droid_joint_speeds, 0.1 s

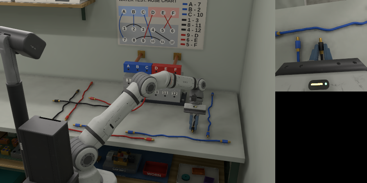R joints 34 51 61 -19 94 145, 518 -394 876, -53 -4 -85, -8 100 0, 15. Torso joints 376. Base. Camera -847 -581 1739, 85 30 -44, 33 -94 -1

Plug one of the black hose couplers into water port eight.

[-0.02, -0.59, 0.74, -0.35, -0.44, -0.68, 1.00, 0.000, 0.000, 0.000, 0.00]
